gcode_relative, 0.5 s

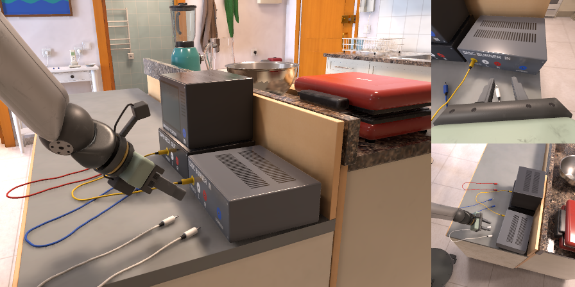R 332 -512 83, 17 -73 -66, -97 -22 0, 37. Base. Camera -258 -346 370, 87 -38 -31, -41 -91 -2

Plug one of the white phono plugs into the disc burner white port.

G91 G1 X-50.9 Y21.2 Z-20.4 A-0.1 B0.0 C7.5 S37.2
